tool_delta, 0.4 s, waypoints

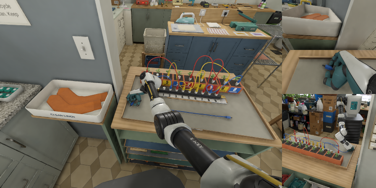R -56 634 507, -20 89 -40, -85 5 52, 10, tips 18 29 106, 18 64 107, 6 43 74, -10 40 66, -21 39 60. Base. Head -13 45. Camera 644, 0 72 69, 100 0 0

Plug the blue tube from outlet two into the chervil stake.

R500500503501500500494t500505500i500500501m500500500r500500500l500500500 B500500500 E500500
